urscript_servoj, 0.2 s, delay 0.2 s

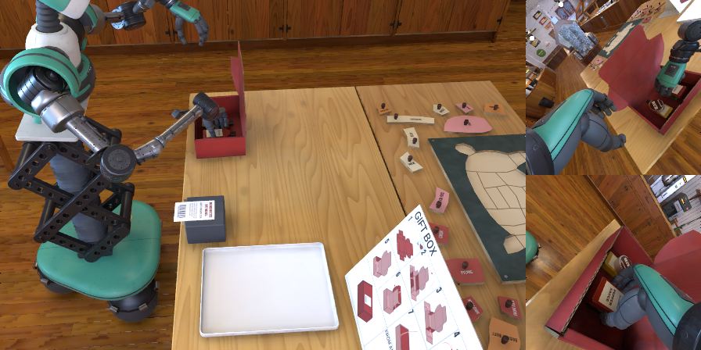R joints 50 34 -48 94 74 -70 -52, 511 -61 841, 17 -1 -98, 2 100 0, 51, tips 16 10 125, 21 75 126, 4 76 126, -12 76 121, -27 71 109. L joints 63 50 -30 127 63 -96 34, 459 159 1090, 6 -2 -100, -93 35 -7, 48, tips 15 -15 125, 21 -79 126, 4 -77 126, -13 -77 122, -28 -79 109. Torso joints 246. Base. Camera 518 -1470 1892, 8 74 -66, 99 -12 -1
servoj([0.8683, 0.5871, -0.8370, 1.6447, 1.2858, -1.2173, -0.9046]) # right
rq_move(120) # right
set_thumb([0.016, 0.010, 0.125]) # right
set_index([0.021, 0.075, 0.126]) # right
set_middle([0.004, 0.076, 0.126]) # right
set_ring([-0.012, 0.076, 0.121]) # right
set_little([-0.027, 0.071, 0.109]) # right
servoj([1.0972, 0.8797, -0.5173, 2.2226, 1.1074, -1.6814, 0.5959]) # left
rq_move(129) # left
set_thumb([0.015, -0.015, 0.125]) # left
set_index([0.021, -0.079, 0.126]) # left
set_middle([0.004, -0.077, 0.126]) # left
set_ring([-0.013, -0.077, 0.122]) # left
set_little([-0.028, -0.079, 0.109]) # left
set_torso([0.246])
set_base([0.000, 0.000, 0.0000])

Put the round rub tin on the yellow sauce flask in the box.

rq_move(82) # right
set_thumb([0.016, 0.005, 0.125]) # right
set_index([0.021, 0.085, 0.126]) # right
set_middle([0.004, 0.086, 0.126]) # right
set_ring([-0.012, 0.086, 0.121]) # right
set_little([-0.027, 0.086, 0.109]) # right
rq_move(154) # left
set_thumb([0.015, -0.020, 0.124]) # left
set_index([0.021, -0.074, 0.125]) # left
set_middle([0.004, -0.075, 0.125]) # left
set_ring([-0.013, -0.075, 0.122]) # left
set_little([-0.028, -0.078, 0.109]) # left
set_base([0.000, 0.000, 0.0001])
